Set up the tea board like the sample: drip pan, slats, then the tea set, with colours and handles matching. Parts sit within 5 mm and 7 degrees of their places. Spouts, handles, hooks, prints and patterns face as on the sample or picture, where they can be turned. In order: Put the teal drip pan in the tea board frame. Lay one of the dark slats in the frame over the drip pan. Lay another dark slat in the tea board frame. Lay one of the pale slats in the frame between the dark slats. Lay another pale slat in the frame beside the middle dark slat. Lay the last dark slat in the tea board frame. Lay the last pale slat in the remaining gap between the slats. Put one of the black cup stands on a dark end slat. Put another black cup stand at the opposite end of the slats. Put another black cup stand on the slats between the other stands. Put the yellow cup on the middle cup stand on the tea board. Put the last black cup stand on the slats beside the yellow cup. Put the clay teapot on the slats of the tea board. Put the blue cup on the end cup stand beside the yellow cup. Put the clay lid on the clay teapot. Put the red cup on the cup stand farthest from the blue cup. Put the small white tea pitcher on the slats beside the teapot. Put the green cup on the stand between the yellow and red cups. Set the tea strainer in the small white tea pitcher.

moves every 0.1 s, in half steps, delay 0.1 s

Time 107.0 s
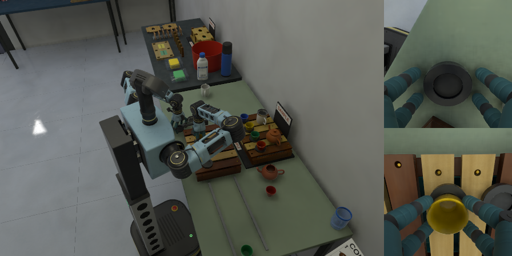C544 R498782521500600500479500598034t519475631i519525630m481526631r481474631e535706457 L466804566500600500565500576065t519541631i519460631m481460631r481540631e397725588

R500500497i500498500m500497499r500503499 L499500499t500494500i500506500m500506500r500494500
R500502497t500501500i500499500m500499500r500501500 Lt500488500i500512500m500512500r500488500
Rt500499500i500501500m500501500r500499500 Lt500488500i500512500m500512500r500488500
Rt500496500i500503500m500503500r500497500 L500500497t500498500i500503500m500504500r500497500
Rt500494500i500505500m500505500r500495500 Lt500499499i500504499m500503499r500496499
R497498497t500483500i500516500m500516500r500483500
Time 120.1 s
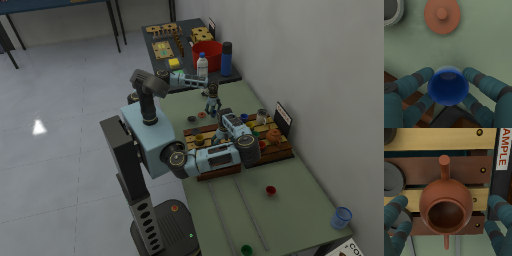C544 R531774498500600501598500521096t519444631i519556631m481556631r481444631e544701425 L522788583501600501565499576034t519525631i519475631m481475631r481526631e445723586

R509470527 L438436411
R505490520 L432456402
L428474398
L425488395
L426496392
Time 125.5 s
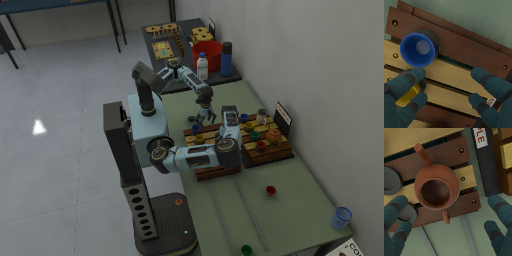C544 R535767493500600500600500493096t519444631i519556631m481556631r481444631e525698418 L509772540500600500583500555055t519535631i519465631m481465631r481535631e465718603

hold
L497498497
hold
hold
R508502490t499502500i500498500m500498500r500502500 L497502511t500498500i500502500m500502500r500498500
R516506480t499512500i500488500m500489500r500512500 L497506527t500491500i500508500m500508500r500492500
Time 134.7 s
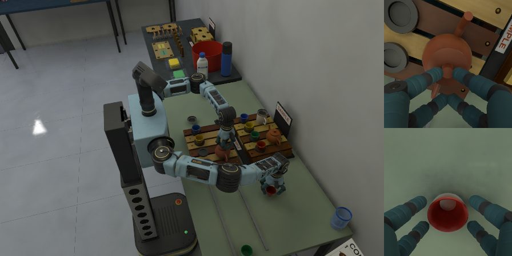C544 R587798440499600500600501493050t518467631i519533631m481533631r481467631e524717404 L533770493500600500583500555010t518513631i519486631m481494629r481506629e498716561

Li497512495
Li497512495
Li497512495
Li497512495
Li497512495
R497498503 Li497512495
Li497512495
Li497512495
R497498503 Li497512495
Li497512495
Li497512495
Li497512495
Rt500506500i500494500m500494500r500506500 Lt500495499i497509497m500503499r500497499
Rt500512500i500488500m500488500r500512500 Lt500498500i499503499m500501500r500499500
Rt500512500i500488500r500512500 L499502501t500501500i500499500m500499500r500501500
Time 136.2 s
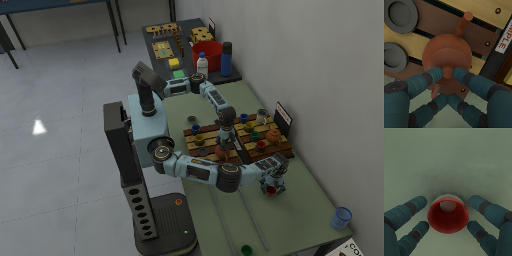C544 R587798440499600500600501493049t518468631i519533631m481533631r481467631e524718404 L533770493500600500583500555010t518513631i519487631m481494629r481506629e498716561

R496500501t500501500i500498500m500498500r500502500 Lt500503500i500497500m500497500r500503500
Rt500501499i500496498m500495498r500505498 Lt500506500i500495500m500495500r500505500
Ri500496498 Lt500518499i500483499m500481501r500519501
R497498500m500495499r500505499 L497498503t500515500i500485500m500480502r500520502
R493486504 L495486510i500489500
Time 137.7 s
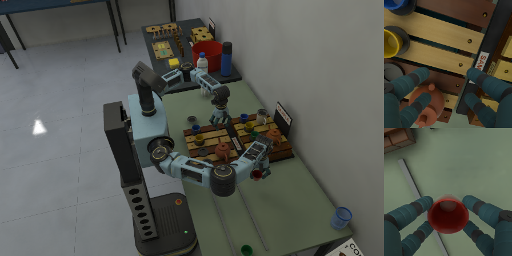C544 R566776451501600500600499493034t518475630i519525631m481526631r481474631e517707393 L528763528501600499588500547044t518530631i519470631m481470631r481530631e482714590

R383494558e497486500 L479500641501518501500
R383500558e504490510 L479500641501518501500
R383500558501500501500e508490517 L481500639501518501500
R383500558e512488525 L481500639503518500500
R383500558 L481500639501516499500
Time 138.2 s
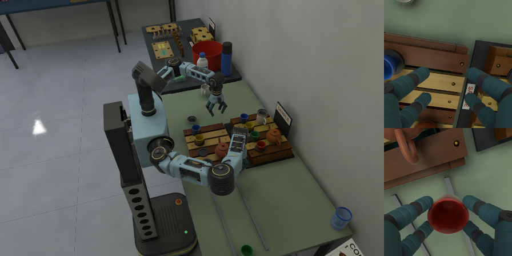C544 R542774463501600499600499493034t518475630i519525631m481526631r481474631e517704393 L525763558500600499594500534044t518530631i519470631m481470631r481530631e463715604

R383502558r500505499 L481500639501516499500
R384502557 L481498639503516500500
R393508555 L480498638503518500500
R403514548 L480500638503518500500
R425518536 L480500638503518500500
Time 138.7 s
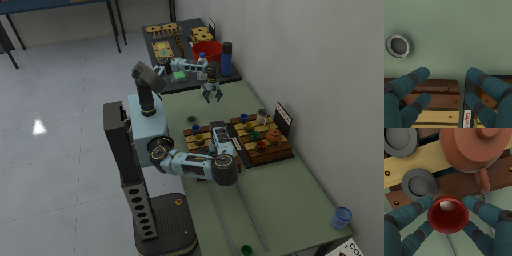C544 R518775476501600500600499493034t518475630i519525631m481526631r481474631e521701402 L521763588500600499597500522044t518530631i519470631m481470631r481530631e448716610

R448518523e514498542 L481500639503518500500
R473512511 L482498638501518499500
L481498636501516499500
Rm500495499 L483504635503516500500
L481514634503516500500
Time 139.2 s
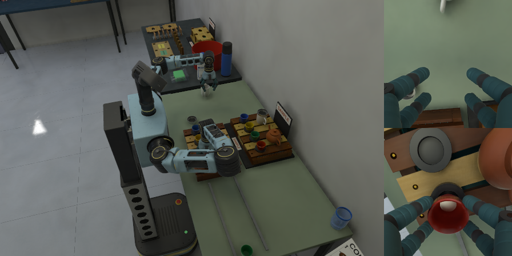C544 R508778481500600500600500493034t518475630i519525631m481526631r481474631e524700410 L517764618500600499600500509044t518530631i519470631m481470631r481530631e441717612

L483532629503518500500e521500497
L483548624503516500500
L484564610504514499500
L489572592504512499500
L491564565
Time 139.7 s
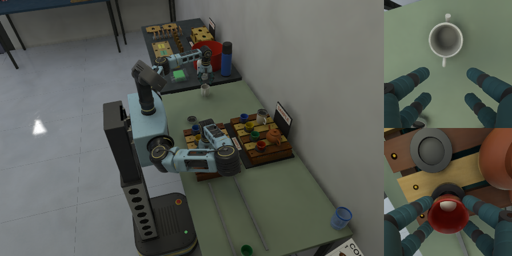C544 R508778481500600500600500493034t518475630i519525631m481526631r481474631e524700410 L513771646500600498600500497044t518530631i519470631m481470631r481530631e445718611

L494548544
L496526522
hold
hold
hold
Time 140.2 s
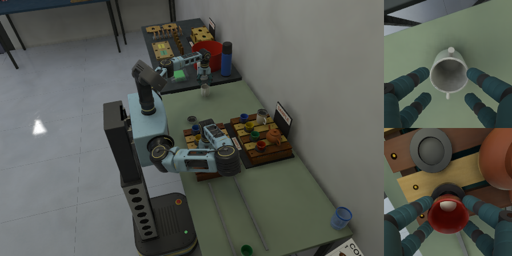C544 R508778481500600500600500493034t518475630i519525631m481526631r481474631e524700410 L512781656500600499600500494044t518530631i519470631m481470631r481530631e451720609

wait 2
L499498496
R499500496 L499498493
L500498492
R500500494
R499500496 L499496496
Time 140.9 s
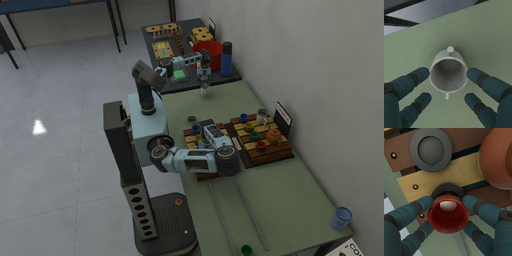C544 R508778481500600500600500493034t518475630i519525631m481526631r481474631e524700409 L512781655500600500600500494044t518530631i519470631m481470631r481530631e451720609

hold
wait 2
R497510497 L499510499500504500500t500507500i500493500m500493500r500507500
R497520497 L499522499500506500500t500510500i500490500m500490500r500510500
R497524497 L500540500500506500500
R499520496 L501550499500506500500
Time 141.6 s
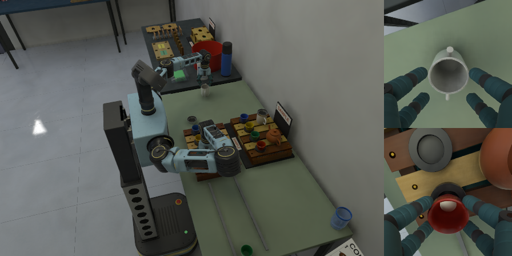C544 R507779481500600500600500493034t518475630i519525631m481526631r481474631e524701410 L512783655500600500600500493054t518535631i519465631m481466631r481534631e451721609

R499512496 L500544497
L497532497
Rt500501500 L497516497
hold
R499500499
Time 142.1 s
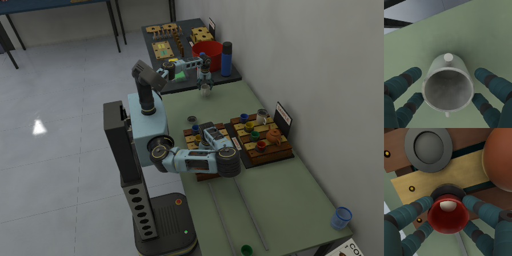C544 R508782480500600500600500493034t518475630i519525631m481526631r481474631e524702410 L513791656500600499599500490064t518540631i519460631m481461631r481540631e453724608

hold
hold
Rt500501500i500499500m500498500r500502500 Lt500488500i500512500m500512500r500488500
R499502499t500501500i500501500m500501500r500499500 L497500497
Rt500498500i500502500m500502500r500498500 Lt500488500i500512500m500512500r500488500
Rt500495500i500504500m500504500r500496500 Lt500499499i500503499m500503499r500497499
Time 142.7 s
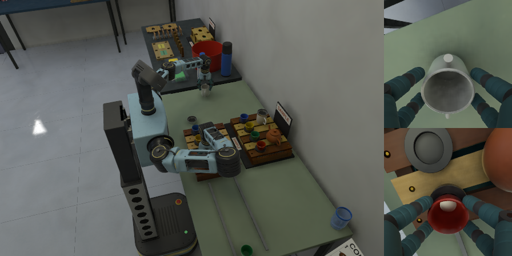C544 R508782481500600500600500493035t518474631i519526631m481527631r481473631e524702410 L513792656500600499599500490049t518532631i519467632m481467632r481533631e453724608

Rt500490500i500509500m500509500r500491500 Lt500496499i500507498m500508498r500493498
R497498497m500507500r500493500 L499496496
R497486497 L499486490
R500470494 L499470482r500493499
R507452480 L500444467i500506499
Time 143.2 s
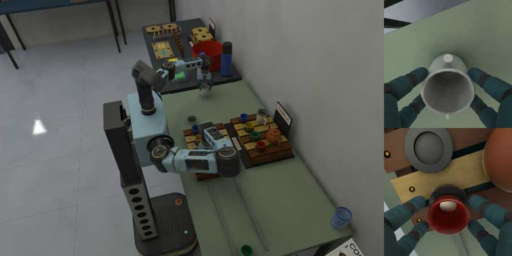C544 R507782481500600500600500493053t518465631i519534631m481534631r481466631e524702410 L513791655500600499599500490047t519532631i519468631m481468631r481532631e453724608

R515442460 L499424452
R529456428 L502412428500498500500
R540474401 L503414408500494500500
R548492383 L504428388500492500500
R549498379 L506446379500490500500
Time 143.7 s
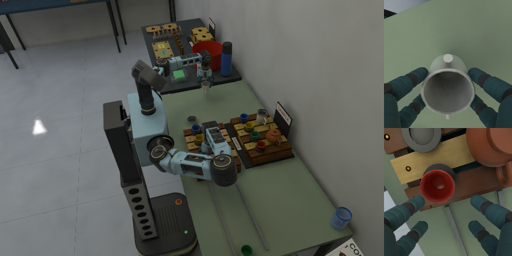C544 R512773471500600501600500493054t518465631i519535631m481535631r481465631e518700396 L514777644500600500600500491047t519532631i519468631m481468631r481532631e444719611

R547502376 L506468370499488501500
R542502375 L506482367497488500500
R541502373 L505492366497488500500
R537500371 L506496364497488500500
R537500371 L508498363497488500500
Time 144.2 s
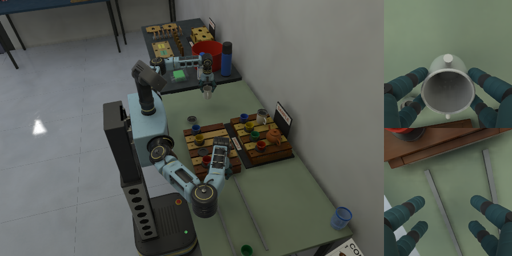C544 R522773445500600501600501493054t518465631i519535631m481535631r481465631e498710372 L515770618500600501600500499047t519532631i519468631m481468631r481532631e438718612

R536500370e404550457 L508500363497488500500e527494497
R536502370e411548470 L508500363497490500500
R533502370e424544480 L506498364499490501500
R531500371e437536487 L506498364499488501500
R531500371e447532492 L506498364499488501500
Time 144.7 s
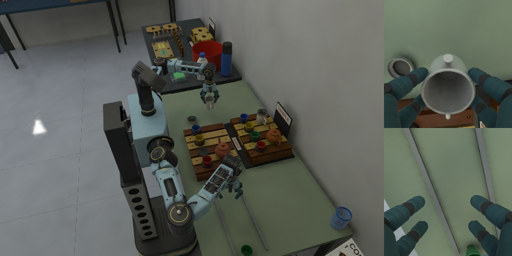C544 R531773418500600501600500493054t518465631i519535631m481535631r481465631e477721362 L517770589500600501600500507047t519532631i519468631m481468631r481532631e444717611

R530500370 L506498364497488500500
R531502371 L505498366497490500500
R531506371 L506500367497490500500
R530512373 L506502367497490500500
R530528378e494504500 L506506376497490500500
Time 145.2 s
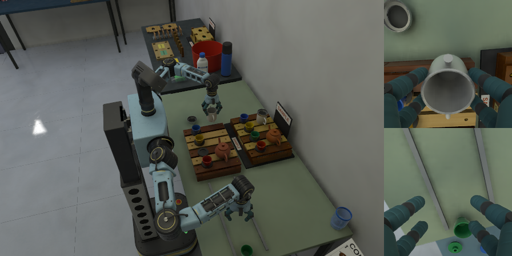C544 R538773391500600502600500493054t518465631i519535631m481535631r481465631e468726361 L519770561500600501599500516047t519532631i519468631m481468631r481532631e458717607

R528548385e503502500 L504510388497492500500
R523566406e508498500 L502516417
R517576430e511494501 L501516445
R511568455e513498502 L500512470500498500500
R505550473
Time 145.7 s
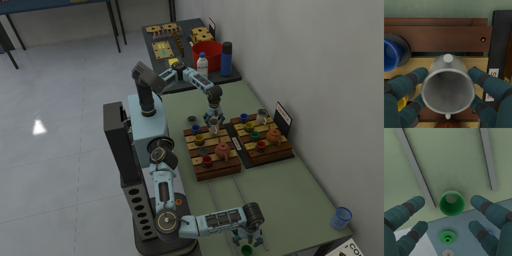C544 R544784369499600502600501493054t518465631i519535631m481535631r481465631e468726361 L521773539500600500598500521047t519532631i519469631m481468631r481532631e472719599

R502528487
hold
hold
L497498503
hold
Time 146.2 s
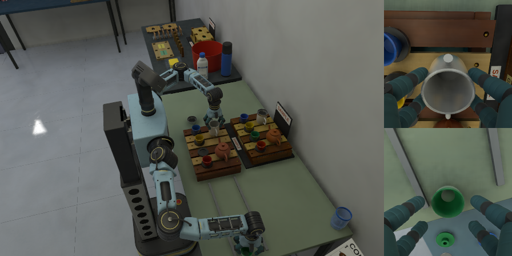C544 R545790365500600500600500493054t518465631i519535631m481535631r481465631e469726361 L521773537500600501598500522047t519532631i519469631m481468631r481532631e474719598

hold
hold
hold
R497498503 L497500506
R496496504
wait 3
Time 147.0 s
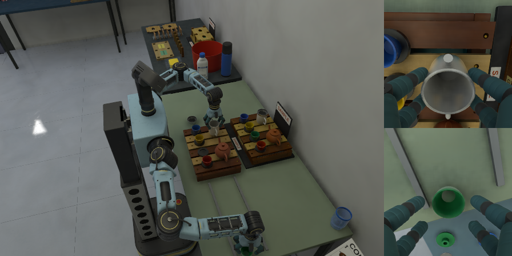C544 R545790366500600500600500493054t518465631i519535631m481535631r481465631e469726361 L521774538500600500598500522047t519532631i519469631m481468631r481532631e473719598

R499508501t500502500i500498500m500498500r500501500 L499506501499502499500
R500518503t500503500i500495500m500495500r500505500 L500514503
R500530503t500500501i500499500m500499500r500501500 L500516503
R499536501t500504500i500494499m500494499r500506499 L500514503
R499534501t500500501i500501500m500501500r500499500
R499526501t500501500
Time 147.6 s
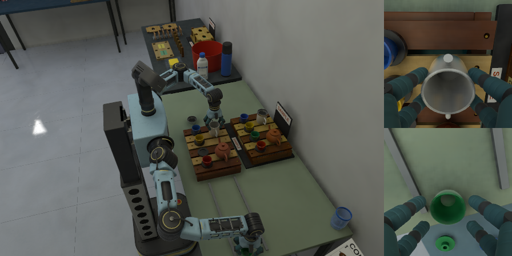C544 R545795366500600500600500493050t518466631i519532631m481532631r481468631e470725361 L521776538500600500598500521047t519532631i519469631m481468631r481532631e473720598

Rt500499500
hold
hold
R496498501
hold
hold
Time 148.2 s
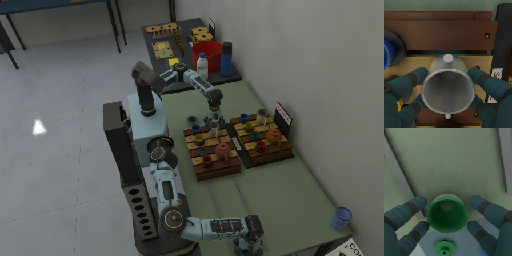C544 R545798366500600500600500493050t518467631i519533631m481533631r481467631e471725361 L521777538500600500598500521047t519532631i519468631m481468631r481532631e473720598

R499500501t500512500i500488500m500488500r500512500 L497502500t500498500i500503500m500504500r500496500
Lt500499500i500500499m500499500r500499500
Rt500512500i500488500m500488500r500512500 Lt500502500i500498500m500498500r500502500
Rt500502499i500496499m500496499r500504499 L497502503t500504500i500496500m500496500r500504500
Rt500502498i500495498m500494498r500505498 Lt500511500i500489500m500490500r500511500
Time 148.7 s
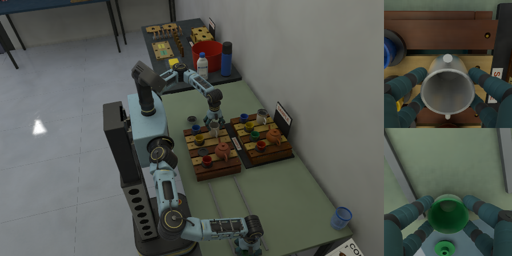C544 R545798366500600500600500493034t518476632i519526632m481526632r481474632e471725361 L521777538500600500598500521050t519533631i519467631m481466631r481533631e473720598

R499498501 L499498501t500511500i500489500m500489500r500512500
R496484501t500503499m500495498 L499484501t500508500m500492500r500508500
R496466501i500496499 L497466503i500496500
R497436503 L491442511
R499410501 L479430525
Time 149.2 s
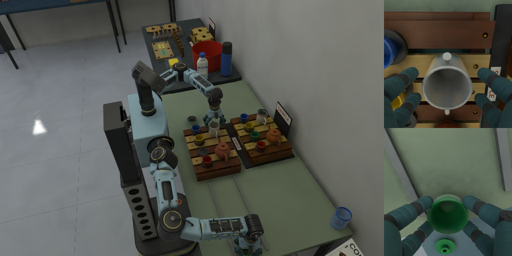C544 R545795366500600500600500493034t518475631i519525631m481526631r481474631e470725361 L521774538500600500598500521071t519544631i519456631m481457631r481544631e473720598

R497386506 L458442552
R494376511 L438466581
R487378536 L425486601
R480390561 L417496608
R470420589 L416504609
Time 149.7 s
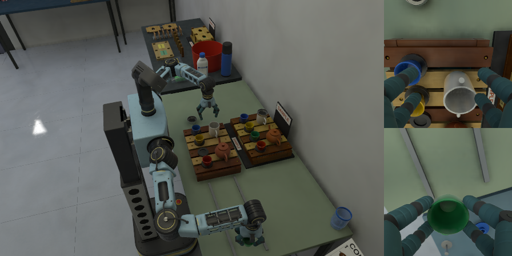C544 R544772369501600500600500493034t518475631i519526631m481526631r481474631e468724361 L511765552501600500598499521072t519544631i519456631m481456631r481544631e460716606

R464450609 L417510608
R460476623 L420530603
R459490630 L426550594
R457498631e521494502 L438578581
R459500633e530492503 L450598564
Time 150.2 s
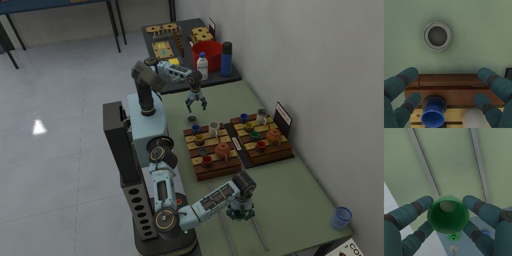C544 R537763393501600499600499493034t518475631i519526631m481526631r481474631e468723361 L494770574501600499598499521072t519544631i519456631m481456631r481544631e430717612

R460500631e544486506 L462606548
R460500631 L472602534
R457500631 L479582522
R456500630 L485558513
R454500631 L491530508
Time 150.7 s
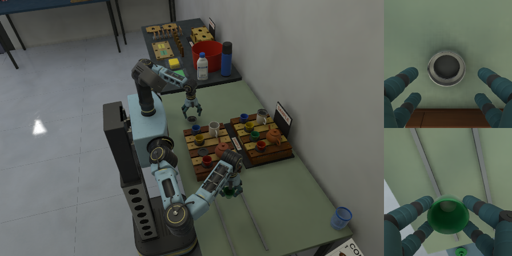C544 R529763420500600499600499493034t518475631i519526631m481526631r481474631e478719363 L488791582500600500598500521072t519544631i519456631m481456631r481544631e419719611

R457500631 L494512503500500500500
R456502632e605442561
R457502631e606438574
R456500630e604438590 L499500501
R456500630e600444606
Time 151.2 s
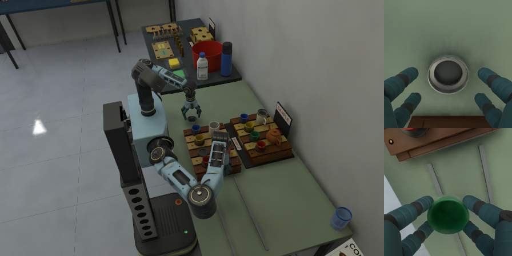C544 R520763448500600499600500493034t518475631i519526631m481526631r481474631e498708373 L487794583500600500598500521072t519544631i519456631m481456631r481544631e418719611

R454500631e594452617
R454500631e583456630
R456502630e570464636
R456504630e557470640
R456518627
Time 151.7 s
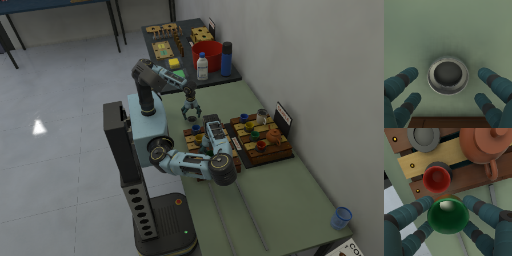C544 R511763476500600499600499493034t518475631i519526631m481526631r481474631e518697398 L487794583500600500598500521072t519544631i519456631m481456631r481544631e418719611

R459534621
R464554603
R471568581
R481566553 L499498496
R487552531
